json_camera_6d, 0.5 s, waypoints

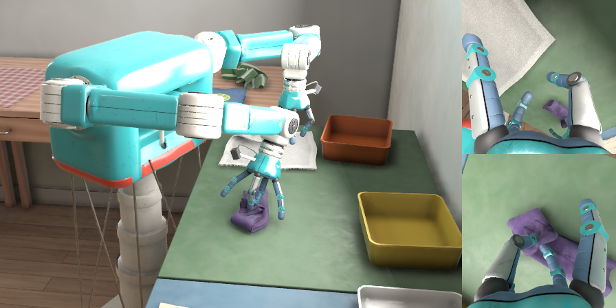R 51 124 1436, -33 94 3, 35 10 93, 1, tips 0 -7 124, 78 0 120, 0 7 122, -78 0 121. L 172 -60 1631, 1 91 41, 99 4 -11, 38, tips 0 26 123, 94 0 110, 0 -26 123, -96 0 108. Base. Camera 1545, 0 -91 -42
{"right": {"position": [0.051, 0.124, 1.436], "rotation": [-0.877, -0.318, 0.360, 0.348, 0.096, 0.932], "gripper": 0.001, "thumb": [0.000, -0.007, 0.124], "index": [0.078, 0.000, 0.120], "middle": [0.000, 0.007, 0.122], "ring": [-0.078, 0.000, 0.121]}, "left": {"position": [0.172, -0.060, 1.631], "rotation": [0.114, -0.403, 0.908, 0.993, 0.040, -0.107], "gripper": 0.038, "thumb": [0.000, 0.026, 0.123], "index": [0.094, 0.000, 0.110], "middle": [0.000, -0.026, 0.123], "ring": [-0.096, 0.000, 0.108]}, "base": [0.000, 0.000, 0.000]}

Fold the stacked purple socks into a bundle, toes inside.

{"right": {"position": [0.055, 0.099, 1.431], "rotation": [-0.881, -0.319, 0.350, 0.340, 0.086, 0.936], "gripper": 0.039, "thumb": [0.000, -0.026, 0.123], "index": [0.096, 0.000, 0.109], "middle": [0.000, 0.025, 0.124], "ring": [-0.097, 0.000, 0.108]}, "left": {"position": [0.172, -0.060, 1.631], "rotation": [0.116, -0.402, 0.908, 0.993, 0.041, -0.108], "gripper": 0.038, "thumb": [0.000, 0.026, 0.123], "index": [0.096, 0.000, 0.109], "middle": [0.000, -0.026, 0.123], "ring": [-0.095, 0.000, 0.109]}, "base": [0.000, 0.000, 0.000]}
